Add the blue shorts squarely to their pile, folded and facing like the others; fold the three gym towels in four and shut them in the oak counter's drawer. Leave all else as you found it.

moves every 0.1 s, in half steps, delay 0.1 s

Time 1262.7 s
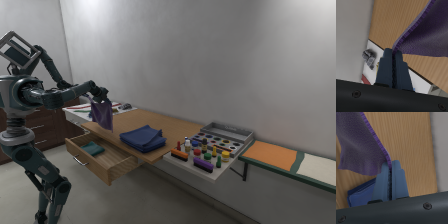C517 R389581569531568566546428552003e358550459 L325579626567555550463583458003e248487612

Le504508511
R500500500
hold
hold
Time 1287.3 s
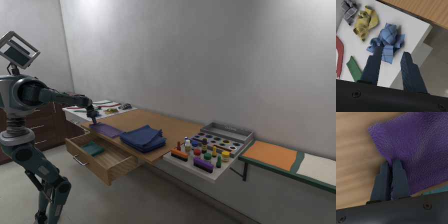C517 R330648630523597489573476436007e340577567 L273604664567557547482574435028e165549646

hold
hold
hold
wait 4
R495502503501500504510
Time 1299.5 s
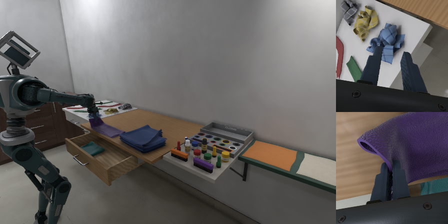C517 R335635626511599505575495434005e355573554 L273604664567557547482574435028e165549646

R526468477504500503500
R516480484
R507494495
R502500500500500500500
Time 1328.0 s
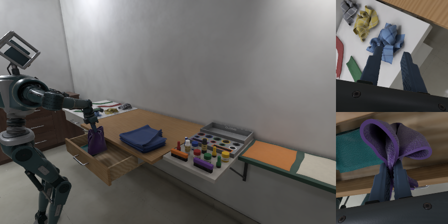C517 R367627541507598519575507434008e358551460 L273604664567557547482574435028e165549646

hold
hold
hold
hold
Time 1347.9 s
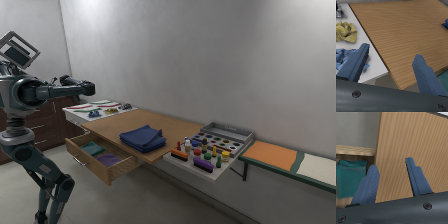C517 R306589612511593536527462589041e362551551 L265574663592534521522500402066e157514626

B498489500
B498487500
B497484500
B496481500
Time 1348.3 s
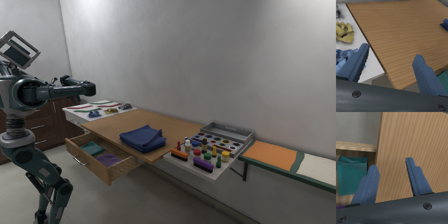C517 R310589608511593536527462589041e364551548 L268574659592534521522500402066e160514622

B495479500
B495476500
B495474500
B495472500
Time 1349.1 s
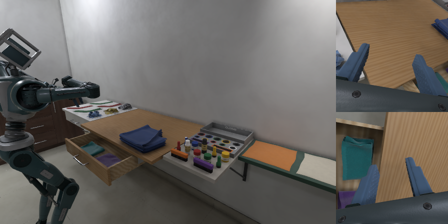C517 R323589591511593536527462589041e378551530 L281574642592534521522500402066e173514604

B493463501
B493463501
B492462500
B492461500
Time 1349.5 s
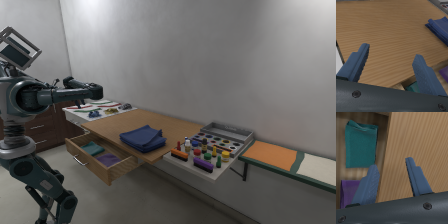C517 R334589576511593536527462589041e388551517 L292574627592534521522500402066e183514591

B492460500
B492460500
B492460500
B492461500
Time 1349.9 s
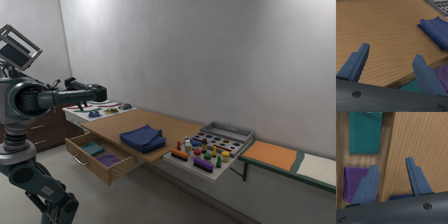C517 R344589562511593536527462589041e398551503 L303574613592534521522500402066e194514577

B492462500
B493462500
B493463500
B493464500
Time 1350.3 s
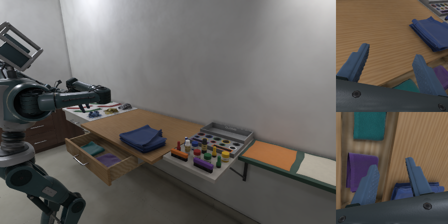C517 R355589549511593536527462589041e408551489 L313574599592534521522500402066e204514564

B493465500
B493467500
B494469500
B494471500
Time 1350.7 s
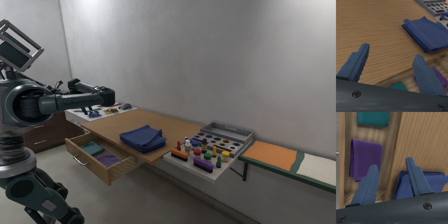C517 R364589537511593536527462589041e418551477 L322574587592535521522500402066e213514551

B495473500
B495475500
B495478500
B496480501
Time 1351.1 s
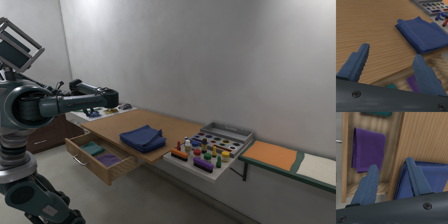C517 R371589527511593536527462589041e425551467 L329574578592535521522500402066e221514542

B497483501
B497486500
B498489499
B498492500
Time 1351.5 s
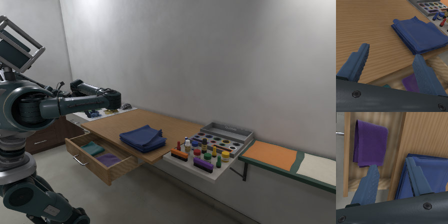C517 R375589522511593536527462589041e430551461 L333574572592535521522500403066e225514535

B499494500
hold
B500498500
B500497500
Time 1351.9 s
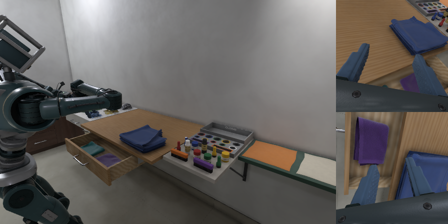C517 R377589520511593536527462589041e432551459 L335574571592534521522500402066e227514533

B500495500
B501492500
B501489500
B501486500
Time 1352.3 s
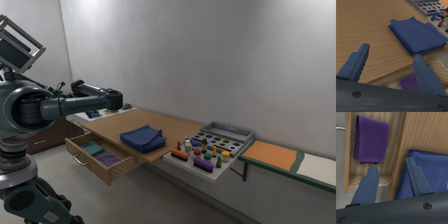C517 R378589519511593536527462589041e433551458 L337574569592534521522500402066e229514532

B501484500
B501482500
B501480500
B501478500
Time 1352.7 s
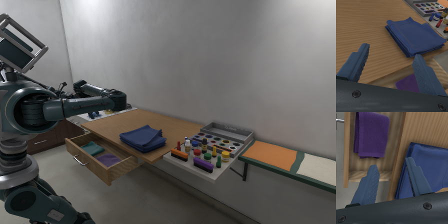C517 R384589514511593536527462589041e439551454 L342574565592534521522500402066e234514528

B501475500
B501473500
B502471500
B502470500
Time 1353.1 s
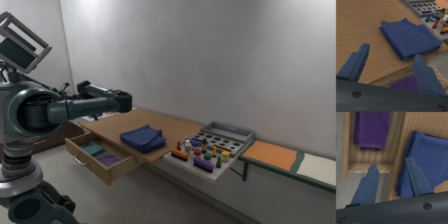C517 R393589507511593536527462589041e447551447 L351574558592534521522500402066e242514521

B502468500
B502467500
B502465500
B502464500
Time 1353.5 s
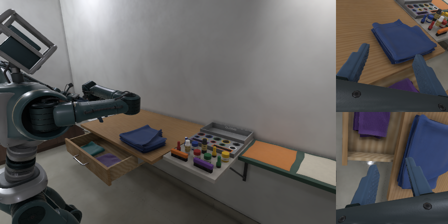C517 R402589500511593536527462589041e458551439 L361574550592534521522500402066e253514513

B502463501
B502462501
B502461500
B502460500
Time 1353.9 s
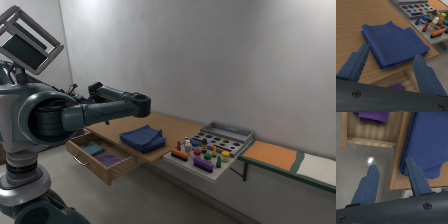C517 R416589489511593536526462589041e470551429 L375574539592534521522500403066e265514503

B503460500
B503460500
B502460500
B502460500
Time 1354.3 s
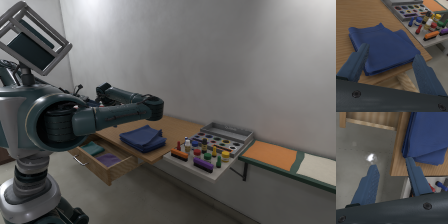C517 R430589478511593536526462589041e484551418 L389574529592534521522500403066e279514492

B502460500
B502460500
B502461500
B503461500
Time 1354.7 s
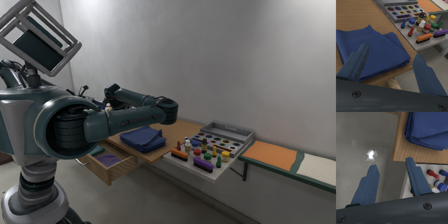C517 R444589467511593536526462589041e498551407 L402574518592534521522500403066e293514482

B503462500
B502464500
B502465500
B502466500
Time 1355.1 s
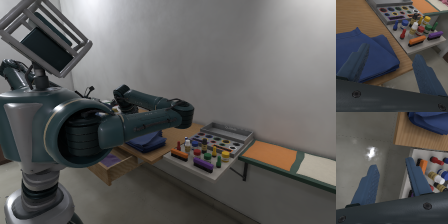C517 R456589458511593536527462589041e511551397 L414574509591535521522500403066e306514471

B502468500
B502469500
B501471500
B501472500
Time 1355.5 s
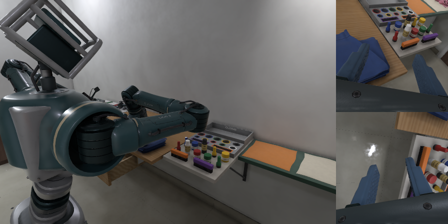C517 R468589449511593536526462589041e522551389 L426574499592534521522500403066e317514463

B501474500
B502477500
B502479500
B501481500
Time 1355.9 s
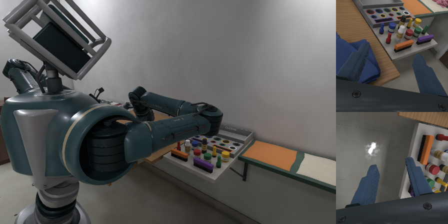C517 R477589442511593536527462589041e531551382 L435574492591535521522500403066e326514456

B501483500
B501486500
B501489500
B500491500
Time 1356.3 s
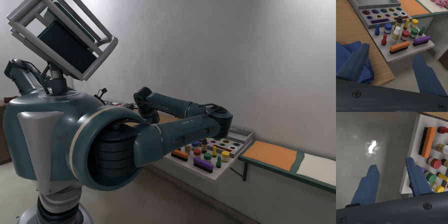C517 R482589438511593536527462589041e537551377 L440574488591535521522500403066e332514451

B500493500
B500496500
B500498500
B501498500
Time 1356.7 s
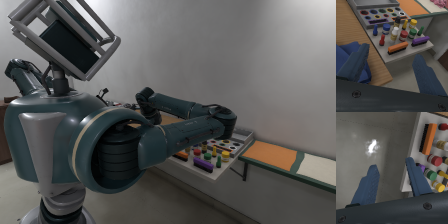C517 R484589436511593536527462589041e539551375 L442574487591534521522500403066e334514449

B504495499
B507491499
B510487498
B512484497
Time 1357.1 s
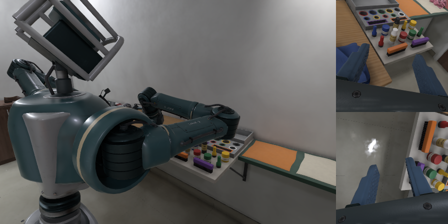C517 R486589436511593536527462589041e542551375 L444574486592534521522500402066e337514449

B515481496
B517477496
B520474496
B521472495
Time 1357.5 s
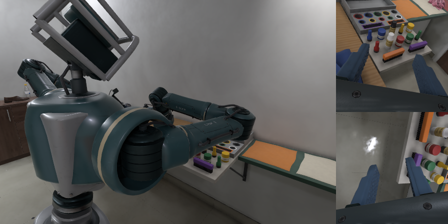C517 R499589434511593536528462588041e552551373 L458574485592534520521500402066e348514449

B523470495
B525467495
B526465494
B527464493
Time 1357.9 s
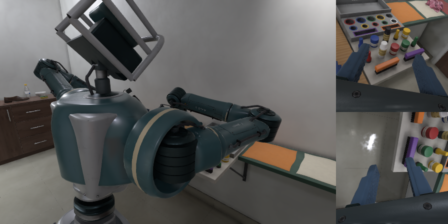C517 R517589432512593536529462588041e569551370 L477574484592534518520500402066e366514449

B528463493
B529462494
B530461494
B530461493
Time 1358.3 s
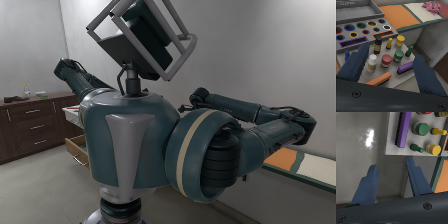C517 R539589428513593536531462587041e589551365 L500574481592534516518500402066e388514449

B529461493
B529461493
B528462494
B527464494
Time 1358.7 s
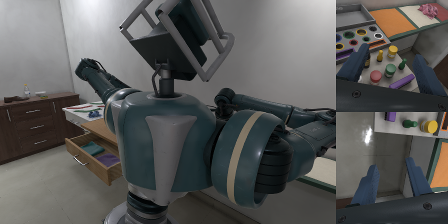C517 R562589424513593535533462587041e610551360 L524574478593534514515500401066e411514448

B526466494
B525467494
B524469495
B522472495
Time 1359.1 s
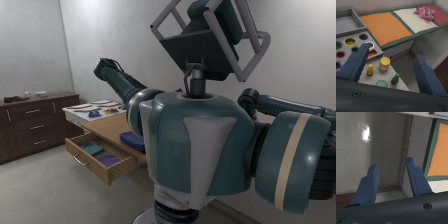C517 R582589420514593535534462586041e629551355 L544574474593534513514500401066e432514447

B519475495
B517477496
B515480497
B512484497
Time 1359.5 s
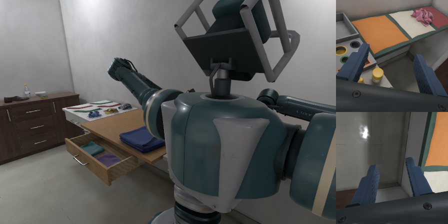C517 R596589417514593535535462586041e643551351 L559574472593534512512500401066e447514445

B509488498
B507491499
B505494499
hold
